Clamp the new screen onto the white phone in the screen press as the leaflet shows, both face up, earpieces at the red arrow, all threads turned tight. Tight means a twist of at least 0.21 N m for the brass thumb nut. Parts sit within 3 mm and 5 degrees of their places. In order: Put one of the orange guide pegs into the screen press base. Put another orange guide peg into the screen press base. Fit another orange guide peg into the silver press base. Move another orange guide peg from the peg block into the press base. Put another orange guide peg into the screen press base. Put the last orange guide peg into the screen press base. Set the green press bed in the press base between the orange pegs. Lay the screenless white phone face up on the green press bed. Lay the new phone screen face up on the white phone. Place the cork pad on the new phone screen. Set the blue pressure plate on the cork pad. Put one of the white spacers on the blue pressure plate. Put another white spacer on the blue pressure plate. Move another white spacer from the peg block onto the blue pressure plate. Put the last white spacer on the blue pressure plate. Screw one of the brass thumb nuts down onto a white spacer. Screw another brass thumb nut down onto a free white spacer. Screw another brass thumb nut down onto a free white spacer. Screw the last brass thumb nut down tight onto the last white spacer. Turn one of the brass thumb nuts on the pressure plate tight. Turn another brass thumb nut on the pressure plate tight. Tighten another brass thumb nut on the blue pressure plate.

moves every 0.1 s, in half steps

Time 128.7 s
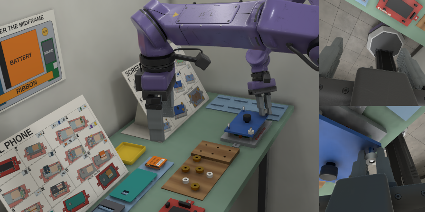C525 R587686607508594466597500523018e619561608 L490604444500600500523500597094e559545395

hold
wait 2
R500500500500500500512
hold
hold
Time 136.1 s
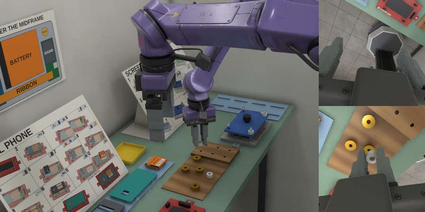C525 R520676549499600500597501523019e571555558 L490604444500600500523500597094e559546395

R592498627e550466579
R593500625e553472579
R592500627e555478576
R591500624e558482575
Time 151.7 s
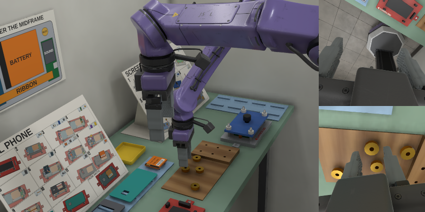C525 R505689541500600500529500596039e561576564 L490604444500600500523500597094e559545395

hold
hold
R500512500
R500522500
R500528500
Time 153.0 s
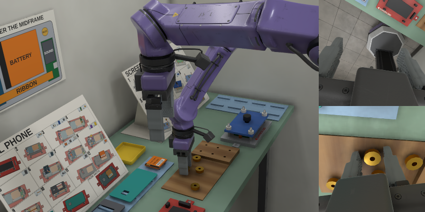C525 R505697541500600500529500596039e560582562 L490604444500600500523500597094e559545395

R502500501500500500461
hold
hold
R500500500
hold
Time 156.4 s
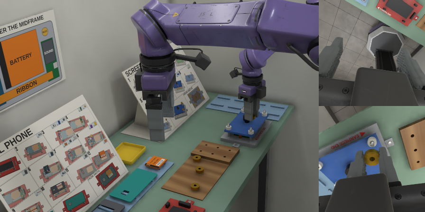C525 R566672578500600500428500430025e634588618 L490603444500600500523500597094e559545395

R500526500
R498532499
R500536500
R500534500502500501500
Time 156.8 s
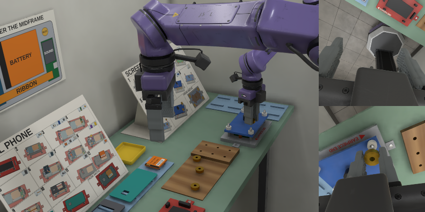C525 R566677577500600500428500430025e631587617 L490604444500600500523500597094e559545395

R500528500
R500520500
R498512499
R500508500
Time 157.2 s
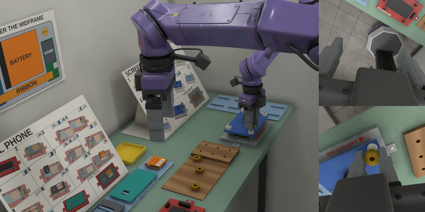C525 R566681577500600500428500430025e628586617 L490604444500600500523500597094e559545395

R500506500
R500508500
R500508500
R500508500
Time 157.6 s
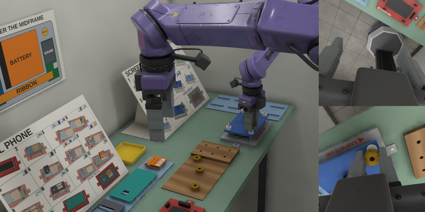C525 R566682577500600500428500430025e627585617 L490604444500600500523500597094e559545395

R500508500
R500508500
hold
hold
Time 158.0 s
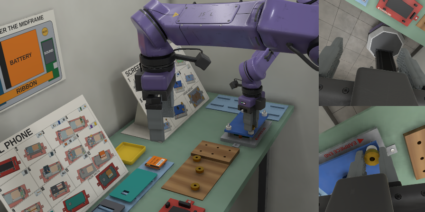C525 R566683577500600500428500430025e626585617 L490603444500600500523500597094e559545395

hold
hold
R503504500500544500500e500502500
R503504500500588500500
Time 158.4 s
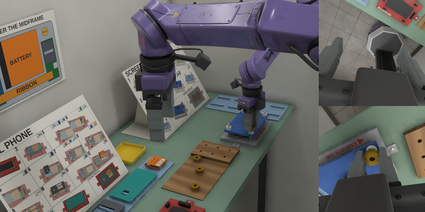C525 R566683577500600500422500438025e626585617 L490604444500600500523500597094e559545395

R503504500500624500500e496496499
R503504500500638500500
R503504500500644500500
R503504500499646502500e492488497
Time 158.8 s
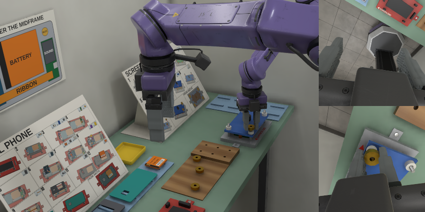C525 R566683577500600500400500505025e625583617 L490604444500600500523500597094e559545395

R503504500499646502500e492488497
R503504500499646502500e497492498
R503504500500646500500e490490497
R503504500500646500500
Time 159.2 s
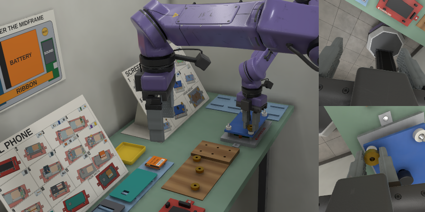C525 R566683577500600500433499574025e624581616 L490604444500600500523500597094e559546395

R503504500500648500500e490488497
R503504500499648502500
R503504500499648502500e491488495
R503504500499646502500
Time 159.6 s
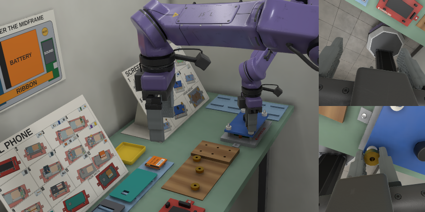C525 R566683578499600500505500600025e623579616 L490604444500600500523500597094e559545395

R503504500498646499500e486486495
R503504500498646499500
R503504500497648500500e488486493
R503504500499648502500e489486494
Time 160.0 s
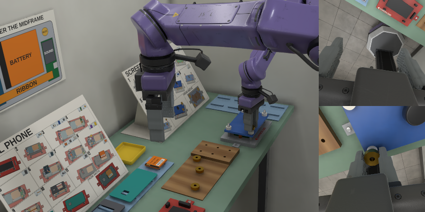C525 R566683578500600500574500567025e620576615 L490604444500600500523500597094e559545395

R503504500499648502500
R503504500499646502500e486486492
R503504500499646502500e491484493
R501504498499642502500
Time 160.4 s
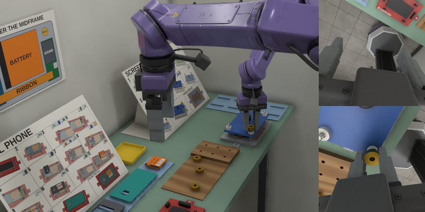C525 R566683578500600500600500495025e618573613 L490604444500600500523500597094e559545395

R501504498499614502500e462456473
R502504497498582499500e418410436
R502504497498556499500e384382395
R501504498500546500500e379386379
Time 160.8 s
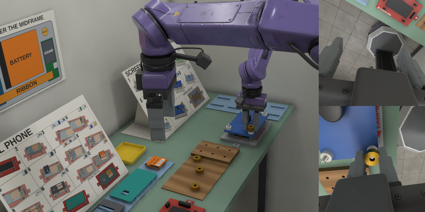C525 R566683578500600499588500452025e609562606 L490603444500600500523500597094e559545395

R501502498501540498500e395414381
R501502498501540498500e417442398
R501502498500538500500e434462416
R501502498500542500500
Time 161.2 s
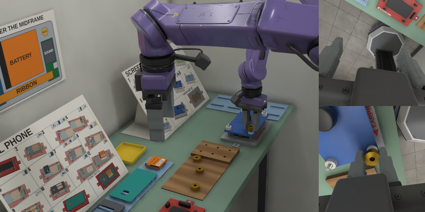C525 R566683578500600500576500435025e595550590 L490603444500600500523500597094e559546395

R501502498500570500500
R501502498500602500500
R501502498500626500500
R500502500500632500500
